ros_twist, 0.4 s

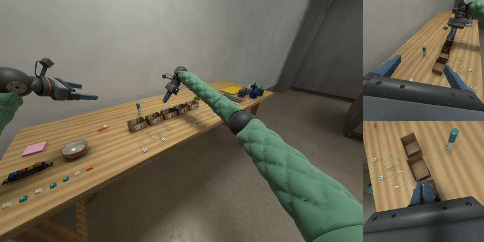R 905 229 137, -35 49 -80, 82 57 -1, 7. L 634 524 279, 87 -26 -42, -39 -88 -27, 110. Camera 150 18 469, 83 10 -54, 13 -99 0

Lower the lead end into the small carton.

right_twist: {linear: {x: -0.002, y: -0.001, z: -0.082}, angular: {x: -0.12, y: -0.10, z: 0.17}}
right_gripper: {position: 0.000}
left_twist: {linear: {x: 0.000, y: 0.000, z: 0.000}, angular: {x: 0.00, y: 0.00, z: 0.00}}
left_gripper: {position: 0.110}
